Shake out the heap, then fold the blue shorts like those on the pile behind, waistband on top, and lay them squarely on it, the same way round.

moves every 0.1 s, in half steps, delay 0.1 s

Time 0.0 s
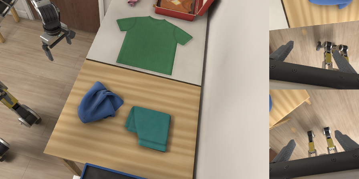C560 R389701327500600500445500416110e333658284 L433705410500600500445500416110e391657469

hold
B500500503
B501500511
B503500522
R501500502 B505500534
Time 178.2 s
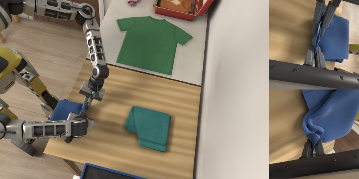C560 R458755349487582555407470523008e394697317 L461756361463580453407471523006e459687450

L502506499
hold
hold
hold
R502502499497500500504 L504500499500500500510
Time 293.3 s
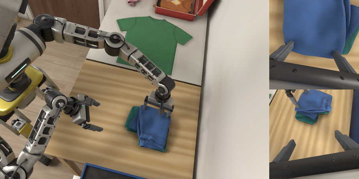C560 R482720336564577505518491402110e415713279 L548749355495599487407500536110e495685407

L501470502
L498452504498496501500
L495432506496494501500
L494424509496492501500
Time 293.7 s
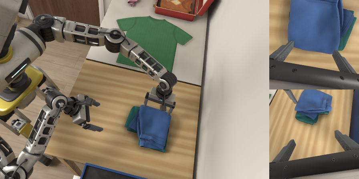C560 R482720335564577505518491402110e415712279 L548739356495599486406500534110e496680412

L495424506498492501500
L495424506498494501500e499460516
L495430506497494502500e498462514
L496458505
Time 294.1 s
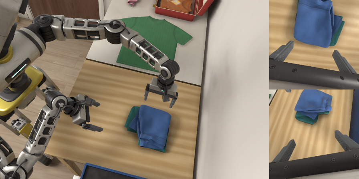C560 R482720335564577505518491402110e415713279 L547722358496598483404501528110e496672416

L498486501
hold
hold
L499512486499484498500
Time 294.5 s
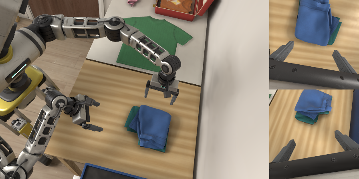C560 R482720336564577505518491402110e415713279 L547720358495598483404500528110e496671416

L499522471497470500500
L500526466496466501500
L500524466494466499500
L500524466496466498500
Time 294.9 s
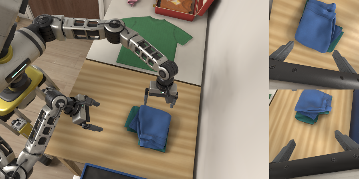C560 R482720336564577505518491402110e415713279 L547725351500598480400501504110e496674414

L500524466497464500500
L501526467497464500500
L501526467494466499500
L501524467494466499500e498506484
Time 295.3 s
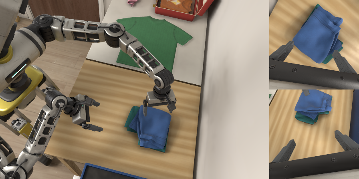C560 R482720336564577505518491402110e415713279 L547731344506597478403501478110e496676411

L501524467496466498500e498500480
L501524467496466498500
L499524468494466499500
L499524468496466501500
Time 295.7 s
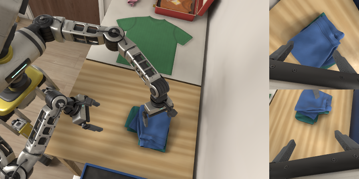C560 R482720335564577505518491402110e415713279 L547736337513596477412501453110e495678406

L500524470497468500500
L501526477499480498500
L501528487
L501530492
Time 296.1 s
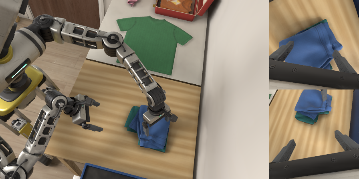C560 R482720336564577505518491402110e415713279 L547742332517596478420500440110e494681401

L501528492
L501524494
L502518499
L500516500
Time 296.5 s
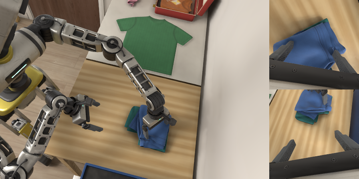C560 R482720336564577505518491402110e415713279 L547747331517596478420501440110e493684399

L500516500
L500518500
L500518500
L500518500
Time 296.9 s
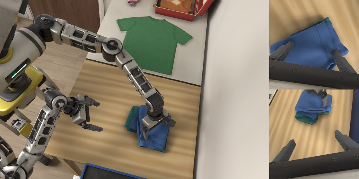C560 R482720336564577505518491402110e415713279 L547750331517596478420501440110e493685398

L500518500
L500516503
hold
hold
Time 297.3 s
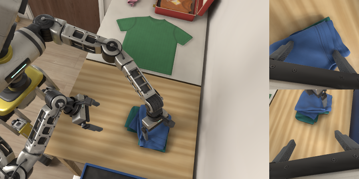C560 R482720336564577505518491402110e415713279 L547751331518596478420502440109e493686398

hold
L498494501
L497478502
L498468504
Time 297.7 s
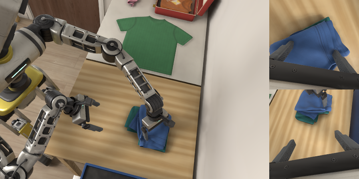C560 R482720335564577505518491402110e415713279 L547749331518596479420502440110e493685399

L498458504
L489448515e511464532
L480442530501500502500e512456551
L474438536
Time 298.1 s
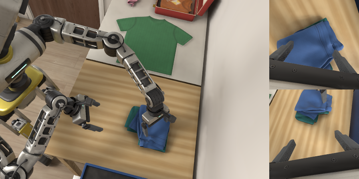C560 R482720336564577505518491402110e415712279 L545738334517596479420501440110e495678406

L474438536502500503500
L476438535
L476436535502500503500
L476436535
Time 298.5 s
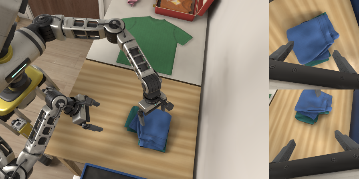C560 R482720336564577505518491402110e414713279 L539725342516597480420500440110e496671417

L476442532e497466534
L485466521501500502500
L495488506
hold
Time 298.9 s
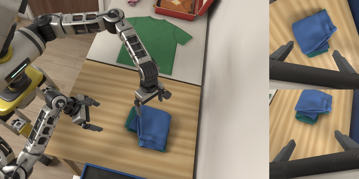C560 R482720336564577505518491402110e415713279 L536717347515597480420500440110e495666422

hold
L482494530495498496500
L462490560490496493500
L454486573489496491500
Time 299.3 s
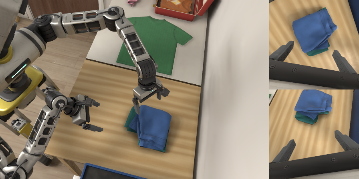C560 R482720335564577505518491402110e415713279 L532715353518596477421500439110e494666432

L453486571489498491500
L453486568489498491500
L453488571490496493500
L453488571490496493500
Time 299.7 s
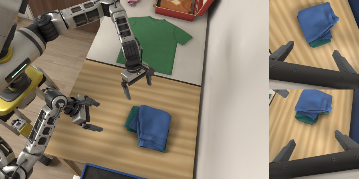C560 R482720336564577505518491402110e415713279 L522712368525592470423500437110e487668454

L454486570489496491500
L454486570489496491500
L457488566490498493500
L473494542495498496500
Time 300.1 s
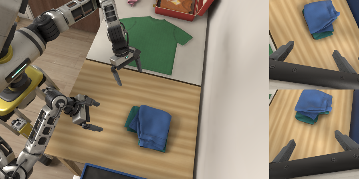C560 R482720336564577505518491402110e415713279 L512709383533587462424500435110e474673472

hold
hold
L502500499
hold
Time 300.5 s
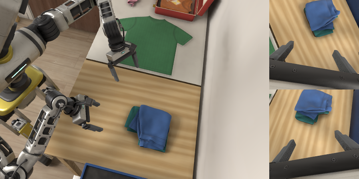C560 R482720335564577505518491402110e415713279 L511709385533587462425500434110e473674474

hold
hold
hold
hold
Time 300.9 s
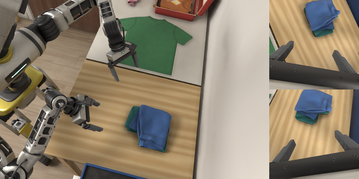C560 R482720336564577505518491402110e415713279 L511709385533587462425500434110e473674474

hold
hold
hold
hold
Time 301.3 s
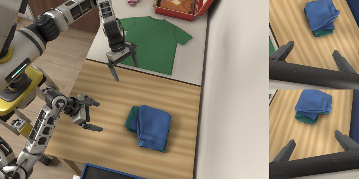C560 R482720336564577505518491402110e415713279 L511709385533587462425500434110e473674474

done
